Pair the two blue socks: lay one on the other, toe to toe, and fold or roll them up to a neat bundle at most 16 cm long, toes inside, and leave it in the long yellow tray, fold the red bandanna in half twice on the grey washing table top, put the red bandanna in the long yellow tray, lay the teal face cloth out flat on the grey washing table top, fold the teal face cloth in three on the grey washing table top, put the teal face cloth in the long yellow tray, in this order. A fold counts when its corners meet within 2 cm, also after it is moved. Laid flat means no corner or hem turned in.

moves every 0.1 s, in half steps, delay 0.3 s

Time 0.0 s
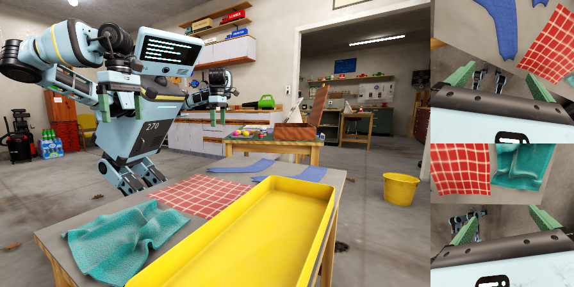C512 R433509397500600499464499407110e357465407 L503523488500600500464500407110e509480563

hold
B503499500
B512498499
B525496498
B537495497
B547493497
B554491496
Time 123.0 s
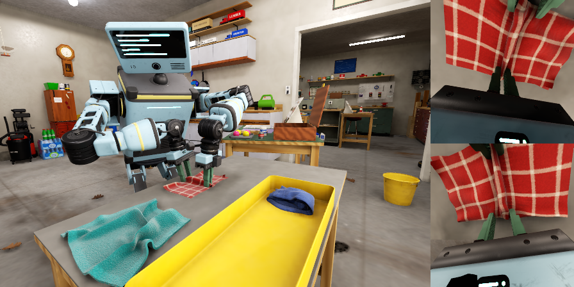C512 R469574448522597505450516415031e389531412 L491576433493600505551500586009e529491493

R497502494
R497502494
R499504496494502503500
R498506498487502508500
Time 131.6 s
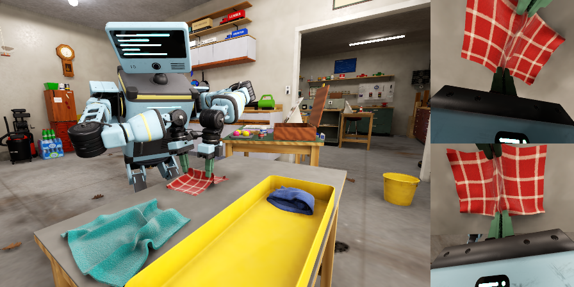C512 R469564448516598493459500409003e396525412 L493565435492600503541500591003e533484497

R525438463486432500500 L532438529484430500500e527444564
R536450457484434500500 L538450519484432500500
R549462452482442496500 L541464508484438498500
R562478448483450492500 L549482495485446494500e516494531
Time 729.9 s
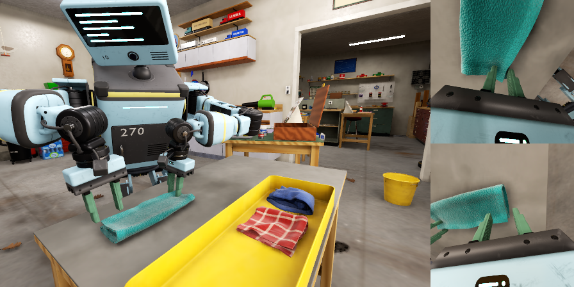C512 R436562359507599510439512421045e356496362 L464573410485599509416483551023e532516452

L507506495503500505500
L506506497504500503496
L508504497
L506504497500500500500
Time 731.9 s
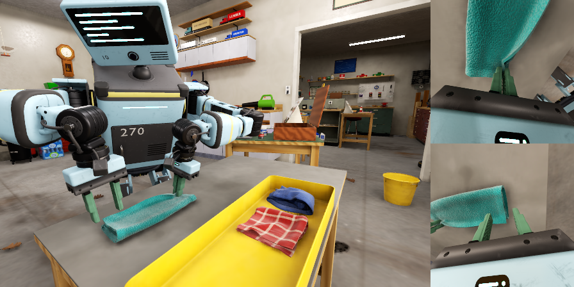C512 R436562359507599510439512421045e356496362 L467573408480597512417477550004e534517454

hold
hold
hold
L498500500498500500500
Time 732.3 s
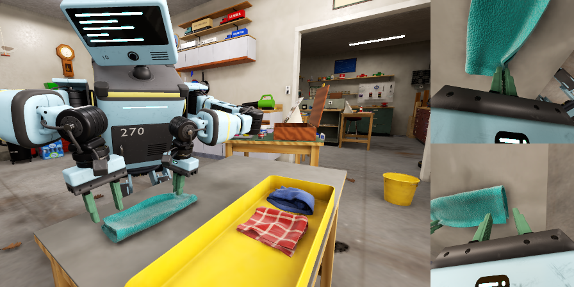C512 R436562358507599510439512421045e356496362 L467572407486599509416483551004e533516453

L496500499498500498500
L494502501497500494500
L492502503495500491500
L492502503495500491500
L492500503495500493500
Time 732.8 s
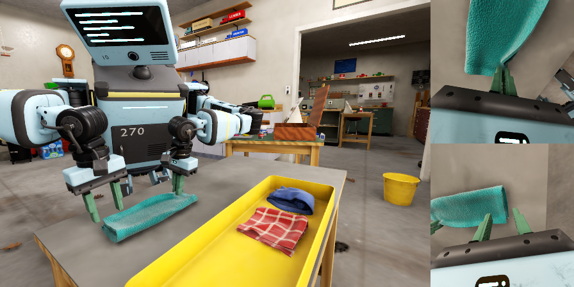C512 R436562359507599510439512421045e356496362 L467572407487599508415484551004e533515453

L492500501495500493500
hold
L498500500498500498500
hold
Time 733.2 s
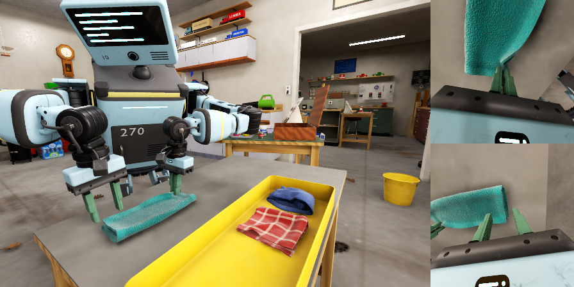C512 R436562358507599510439512421045e356496362 L465572408493600504415491551004e531515451

hold
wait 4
L500502500500500498500
L500506500499500496500
L498508500
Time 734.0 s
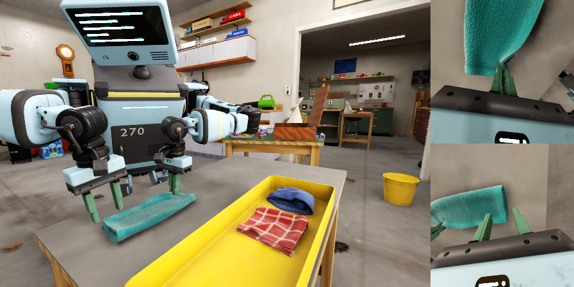C512 R436562358507599510439512421045e356496362 L464572408494600503414493551004e531514450

L498508500497500495510
L498506500497500495503
L498504502
L496504501
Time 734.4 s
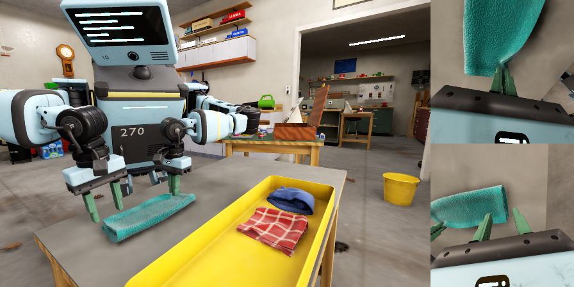C512 R436562359507599510439512421045e356496362 L464573408496600503414496551005e530515449

L495504503500500498507
L495504503
L495504503498500498507
L495504503
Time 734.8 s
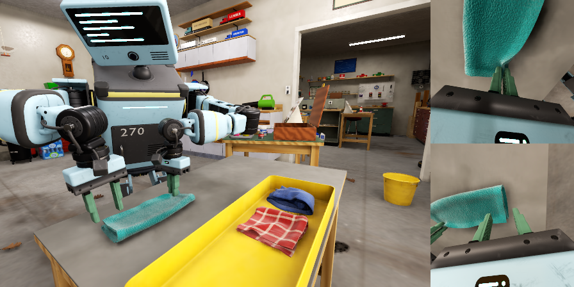C512 R436562358507599510439512421045e356496362 L464573408498600501414498552006e529515449

L495502503498500500504
L495502503500500500500
L495502503
hold
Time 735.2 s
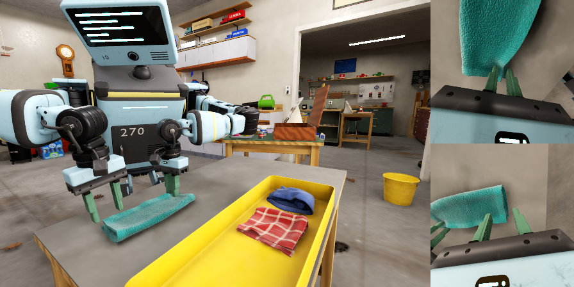C512 R436562358507599510439512421045e356496362 L463574409500600500414500552022e529515448

L498500502500500498500
hold
L498502500500500500503
L500502500
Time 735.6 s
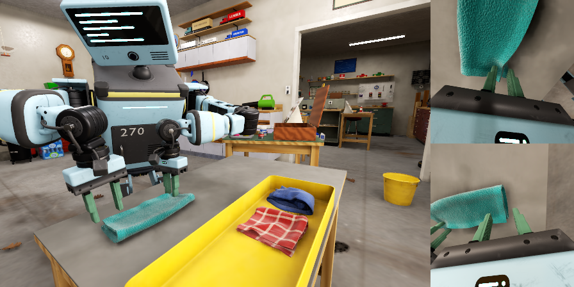C512 R436562358507599510439512421045e356496362 L462574409500600500414500551022e528515448

hold
L500500500500500500497
hold
hold
hold
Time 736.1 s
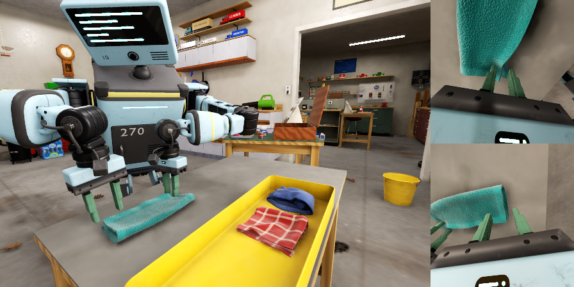C512 R436562359507599510439512421045e356496362 L462574409501600500414500552025e528515447

hold
L498500502498500498504
L496496501497500495500
L494494503495500493500
L489494505495500493500
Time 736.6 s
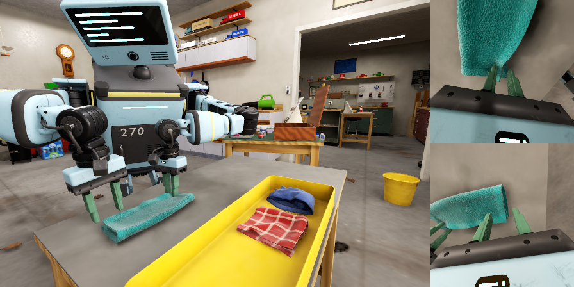C512 R436562358507599510439512421045e356496362 L462574409501600500414501551022e528515447

L487494506497500494503
L487490506499500496500
L485488508498500498500
L482484512498500498500
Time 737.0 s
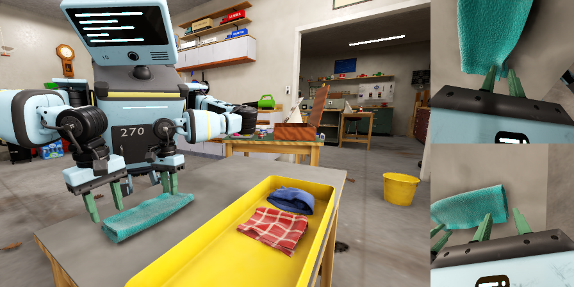C512 R436562358507599510439512421045e356496362 L460573410505600497414506551026e526514446

L482482512500500498503
L487484508500500500500
L493488505
L497494504
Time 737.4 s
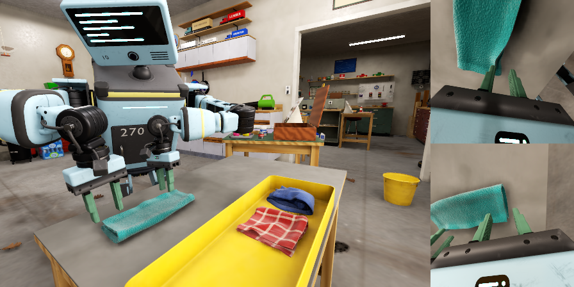C512 R436562358507599510439512421045e356496362 L457570412508600496415509551029e524513443

L498498502
hold
hold
hold
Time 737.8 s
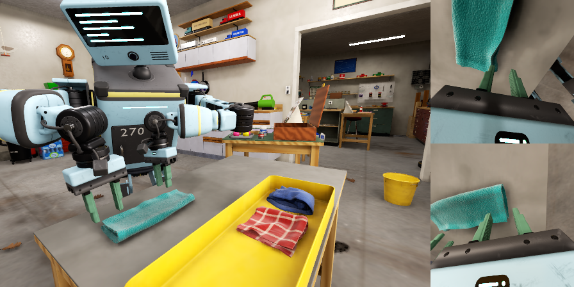C512 R436562358507599510439512421045e356496362 L455567413508600495415509551032e523512442

L504500501502502502500
L510500501503504505500
L518502504507508509500
L523502505510512514500
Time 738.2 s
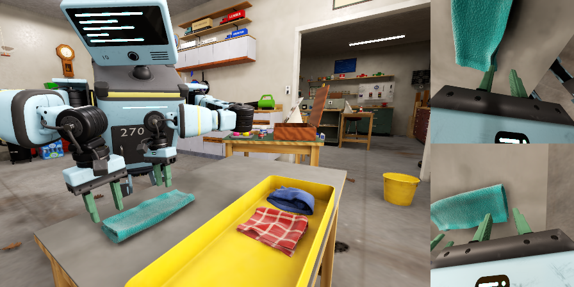C512 R436562358507599510439512421045e356496362 L455567413508600496415509551032e523512442

L525502506512514516500e534498529
L527502506512516516500
L525502506510514514500
L522504505508512513500
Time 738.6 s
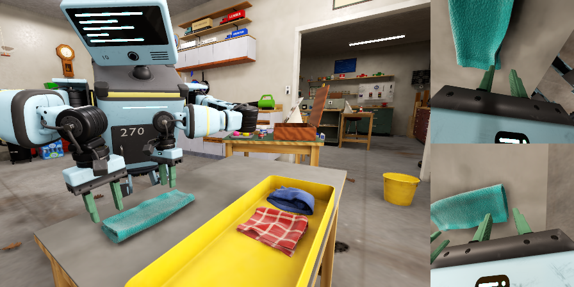C512 R436562358507599510439512421045e356496362 L459567414500600501418499558032e527513446

L516510504507508509500
L510512503505504505500
L504510501
L502508500500502500500
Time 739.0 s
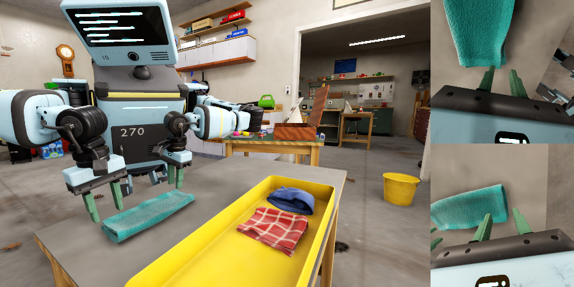C512 R436562358507599510439512421045e356497362 L464568415490599509425487565032e533513452

L500504500
hold
hold
L500502500
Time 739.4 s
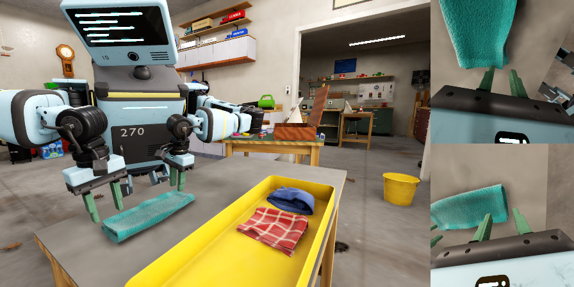C512 R436562358507599510439512421045e356497362 L465570416489599511427485566032e534515454

L500504500498500498500
L500508500496500497500
L500510498497500495497
L502512498497498495497
L500510500
L500506500498500498500
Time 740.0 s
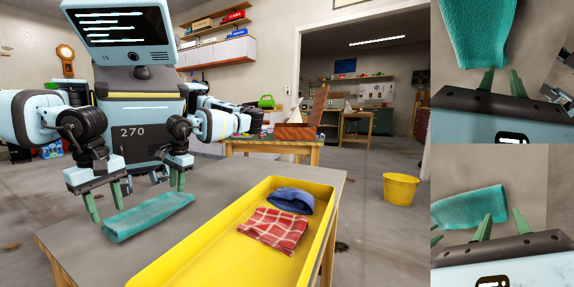C512 R436562358507599510439512421045e356497362 L465571416490599509427486566032e534515454

L502504500498502498497
L502502498
L502502498500500500496
L503500496
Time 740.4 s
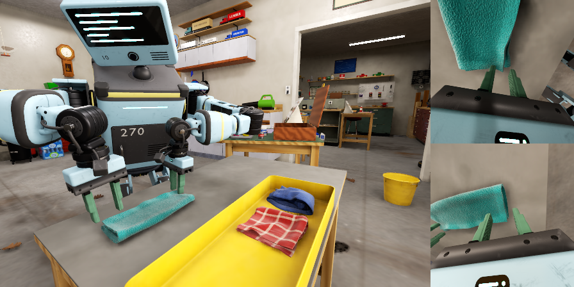C512 R436562359507599510439512421045e356497362 L465573416492599507426489566029e534516453

L503500496500500500496
L505500497
L504502499500500500496
L503502496
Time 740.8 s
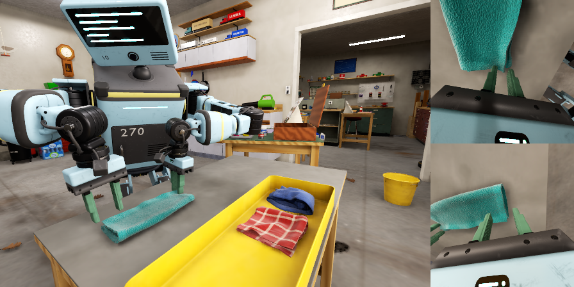C512 R436562359507599510439512421045e356497362 L466573415493599507426490567022e534516453

L502502498
L502500498
L500500500500500500497
L500500498
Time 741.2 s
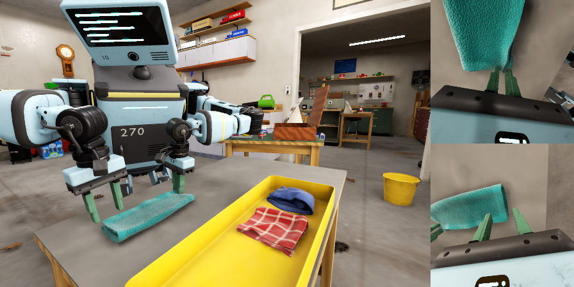C512 R436562359507599510439512421045e356497362 L466574414493600507426490567014e534516454

hold
hold
hold
hold
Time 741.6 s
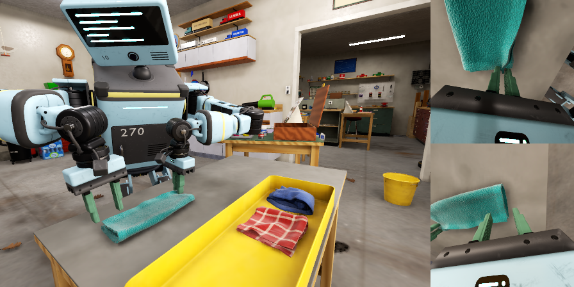C512 R436562358507599510439512421045e356497362 L467573414493600507426490567011e534515454

L502500500
L502500500500500500497
L502500500
L502500500500500500497
hold
L502500498
hold
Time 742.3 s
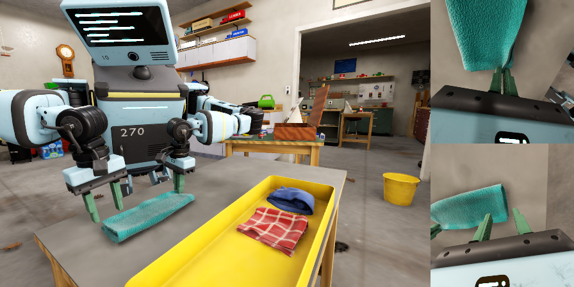C512 R436562358507599510439512421045e356497362 L467573414493600507426490567003e534515454

L502500498
hold
hold
hold
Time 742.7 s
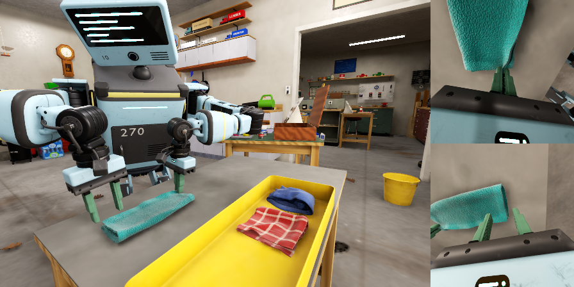C512 R436562358507599510439512421045e356497362 L467573414493600507426490567003e534515454

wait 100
L500498500498500498497
L500494500497500495500
L500490500493500493500
L498486500489498490504
L498484500490500488500
L500486500490500488500
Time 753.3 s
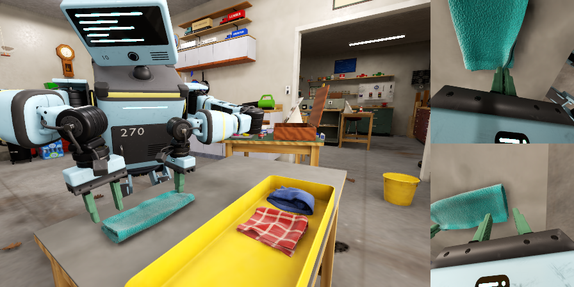C512 R436562358507599510439512421045e356497362 L467573414494600506426492567002e534515454

L500490500491500491500
L500492500495500493500
hold
hold
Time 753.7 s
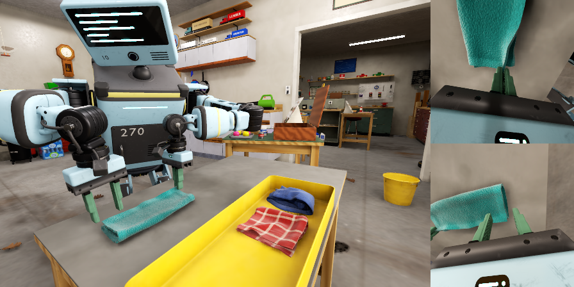C512 R436562358507599510439512421045e356497362 L467570414502600498426503567002e533512452

hold
L498500500496500497490
L496500501495498493500
L492500501491496489500
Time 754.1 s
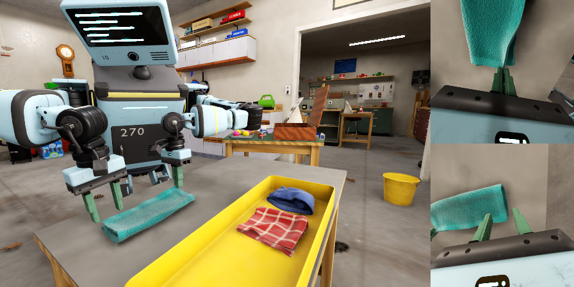C512 R436562358507599510439512421045e356497362 L467569414505600496426507567002e533511451

L490502501490496486500
L488502500488496486500
L488502500486494484500
L488500500486494484500e473492474
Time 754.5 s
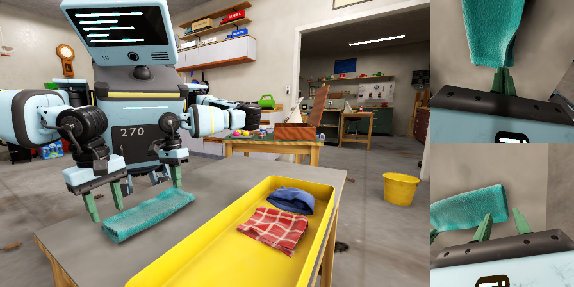C512 R436562358507599510439512421045e356497362 L466569414511599491425514565002e531511449

L490500501488496486500e473490476
L492500501491498489500
L496500501495498493500
L498500500
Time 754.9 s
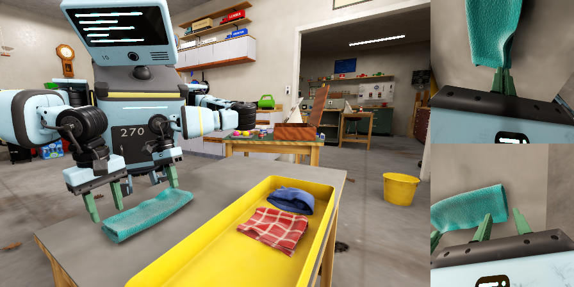C512 R436562358507599510439512421045e356497362 L463569414523596482425529560002e526510444

hold
hold
L500502500498500498500
L500504500497500495500
L500508500495500495500e489494492
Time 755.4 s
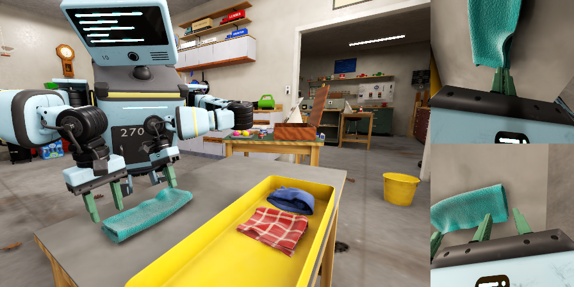C512 R436562359507599510439512421045e356497362 L462569414527594479426534558002e522510441

L500510500495500493500e489490490
L500512500495500493500e487494490
L500510500493500493510
L500508502495500495506e489496492
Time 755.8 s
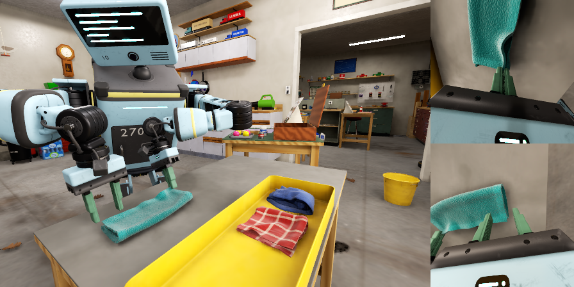C512 R436562358507599510439512421045e356497362 L462570414530593477427538557002e521509440

L497504504498500498511e489490492
L495502503e493494495
L494500503502500500513e495496495
L493500505502500502500
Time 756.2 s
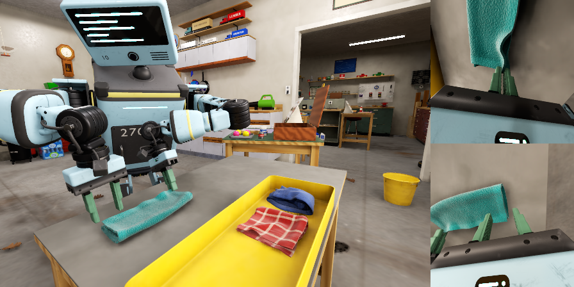C512 R436562358507599510439512421045e356497362 L462572414534590474429543555006e519508439

L493498505502500502505
L493496507504500503500
L489494509503500505500
L486490510505500507500
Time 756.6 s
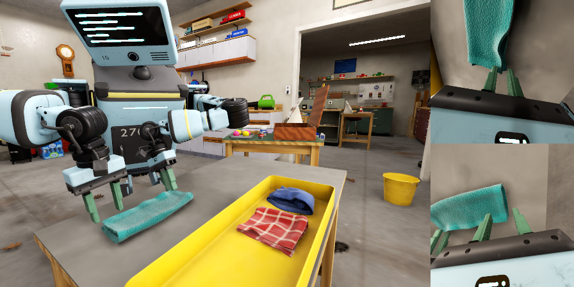C512 R436562358507599510439512421045e356497362 L461572415533591474428542556026e518507438

L484488512507500507500
L484486512505500507500
L484488512505500507500
L489492509505500507500
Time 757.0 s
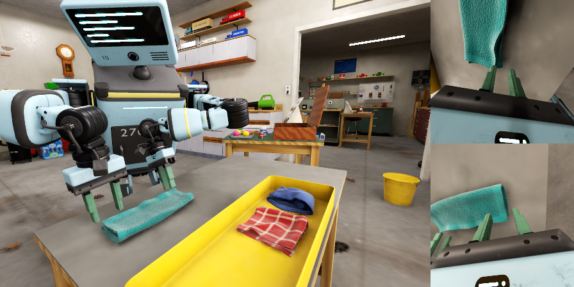C512 R436562358507599510439512421045e356497362 L458570417530593477427537557026e518507437

L493496505
L497498504
L498498502
hold
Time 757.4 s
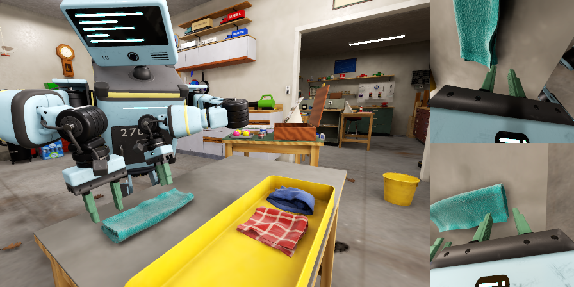C512 R436562358507599510439512421045e356497362 L456568419525595481425532558026e518507438

hold
hold
L503500496503500505500
L507498493505500507492
L514496490509500511500
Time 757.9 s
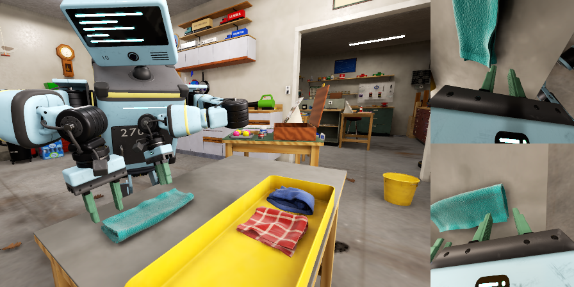C512 R436562358507599510439512421045e356497362 L455568420525595481425532558026e518507437

L518496484512500516488
L521498483514500518500
L521502483514500518496
L521506483514500516500
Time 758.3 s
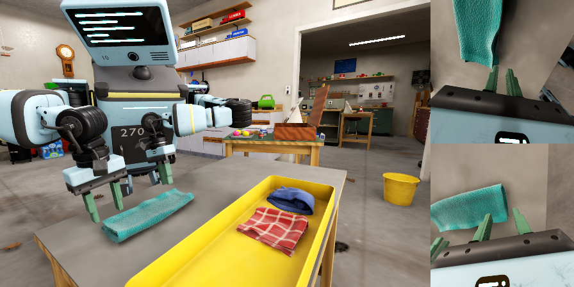C512 R436562358507599510439512421045e356497362 L457567418519597486423524560013e521507440

L520510485512500516500
L516512488508500513500
L509516493507500509500
L500516498
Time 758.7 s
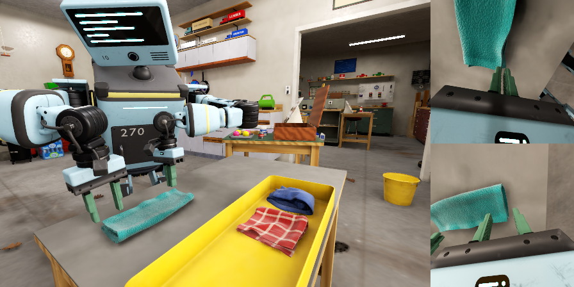C512 R436562358507599510439512421045e356497362 L462568414506600496421507561007e528509446

L496516501502500500503
L494514503500500500503
L494512501500500500503
L496510501500500500497
